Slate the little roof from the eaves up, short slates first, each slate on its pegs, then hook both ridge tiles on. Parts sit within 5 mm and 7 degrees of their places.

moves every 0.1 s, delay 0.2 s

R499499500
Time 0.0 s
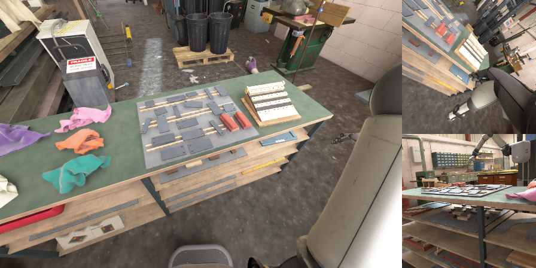C550 R616605316500600500496500600081t513490603i518589604m503590605r489590602e558522281 E498550

hold
R499499500500499500500
R499499500501498499500
R498498501501496498500
R498497502502494497500
R498497503503492496500
R498496504504490495500e502501500
R498496505504488495500e502502501
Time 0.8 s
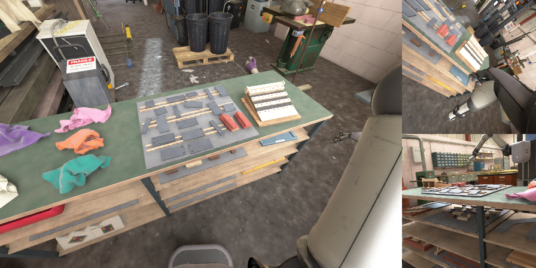C550 R616604317503600502490498599081t513490603i518589604m503590605r489590602e558521280 E498550

R498495506505486494500e502502501
R497494508506484493500e503501500
R497493509507482491500e503500500
R497492509508481490500e503500499
R497491510509480489500e504500499
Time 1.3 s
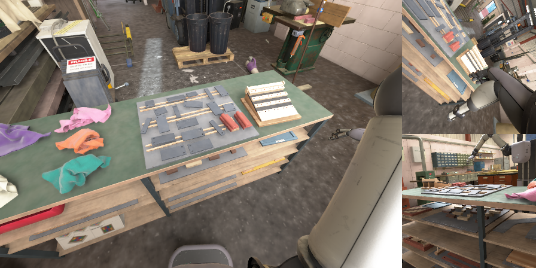C550 R616602320509599509472493596081t513490603i518589604m503590605r489590602e559522280 E498550

R497490511510478488500e504501498
R497488512511477487500e505501498
R497487513513475485500e505501498
R497486514515474484500e505501499
R496484515517473482500e505501499
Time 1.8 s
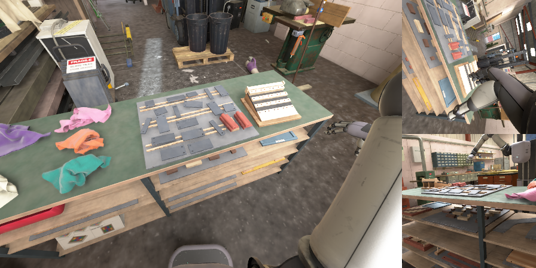C550 R615599325520594527443489581081t513490603i518589604m503590605r489590602e560522280 E498550

R496483516518473481500e505501498
R495481517520473479500e505500498
R495479517522472478500e506501498
R494476517524472476500e506501498
R493474517526472475500e506501497
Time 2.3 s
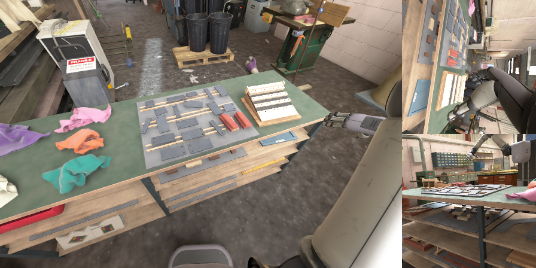C550 R614591333527576559414492550081t513490603i518589604m503590605r489590602e562522279 E498550

R492472516528472473500e506501497
R491469515530472472500e507501497
R491467514533473471500e507501497
R490465513535474470500e507501497
R489463511538475469500e507501497
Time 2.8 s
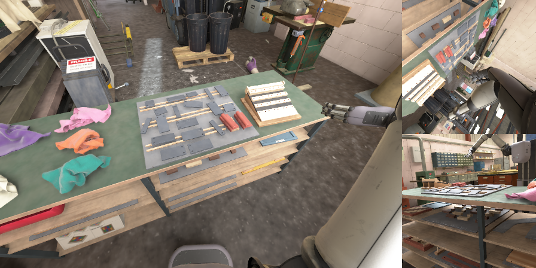C550 R611577342515533593402519510081t513490603i518589604m503590605r489590602e565522278 E498550

R487461508540476468500e507502497
R484463506543478469500e509503498
R479477508545481477500
R473509514537487496500e525519504
R468544520521495519500e533529507
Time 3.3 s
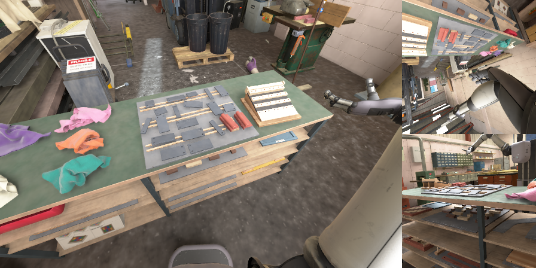C550 R605562346487481597416555500081t513490603i518589604m503590605r489590602e567523277 E498550

R463567523504499538500e535536507
R457571521493501547500e535539505
R451564518488500550500e533539502
R448552514487499551500e532539499
R447539512488498551500e530539496
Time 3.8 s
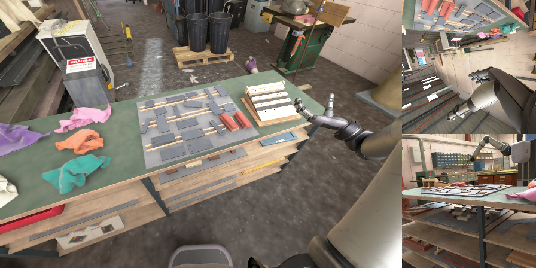C550 R591581353495457590402521505081t513490603i518589604m503590605r489590602e579534279 E498550

R449526509489497551500e529539492
R453512508491496550500e528537487
R458498506493495549500e526537485
R464484504495494547500e524535482
R472472502497493546500e523533478
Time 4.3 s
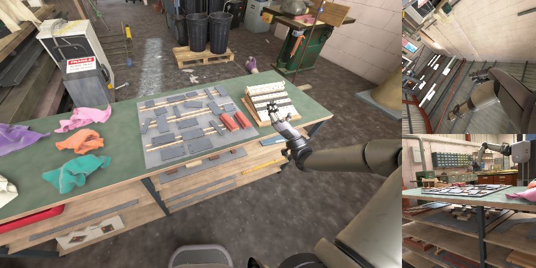C550 R572595359518476595413451505081t513490603i518589604m503590605r489590602e591550277 E498550

R481463499499491544500e522531474
R488460496500488544500e521531471
R493461492500483544500e518529471
R496463489500477544500e516527470
R497464483500471543500e515524467
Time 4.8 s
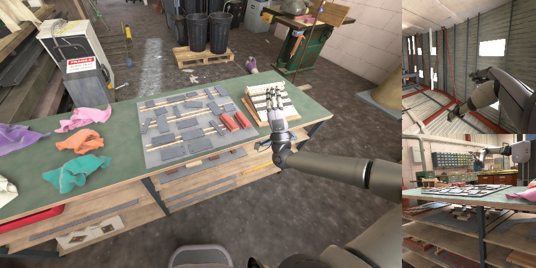C550 R563584359517493598461408500081t513490603i518589604m503590605r489590602e601564268 E498550

R496466475500465539500
R492471467498460532500
R487478462495458524500
R484487461490459516500
R485497468483464507500e505509452
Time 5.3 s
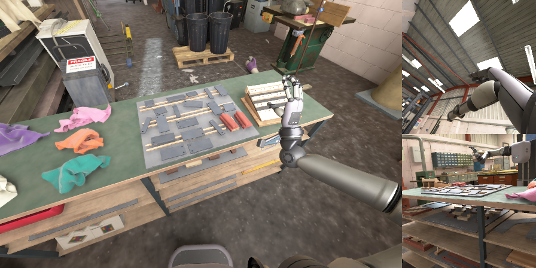C550 R559570350475494596518402498081t513490603i518589604m503590605r489590602e607573253 E498550

R493508485477476497500
R505516506474490486500
R516521522474501479500e501493491
R523522529476507475500
R528522529477508473500
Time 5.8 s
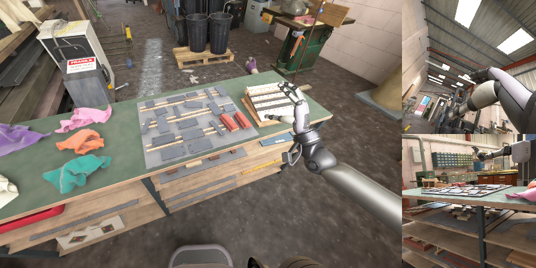C550 R556572343442518579515407532081t513490603i518589604m503590605r489590602e609578236 E498550

R530519523478507474500
R531516517478506475500
R532513511478505477500
R531511505479503479500
R529509499479501481500
